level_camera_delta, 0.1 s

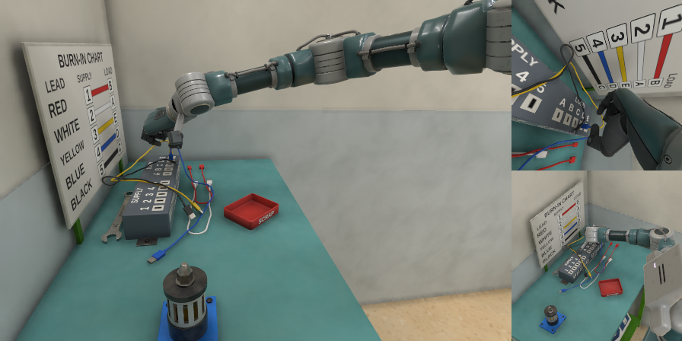R -232 252 748, 0 80 59, -99 -8 10, 10, tips 17 29 106, 18 65 108, 6 43 74, -10 41 66, -21 39 60. Base. Camera 1194, 2 39 92, 100 -4 0

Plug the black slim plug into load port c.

R501493495484509502500t500500500i500500500m500500499r500500500l501500500 B500500500
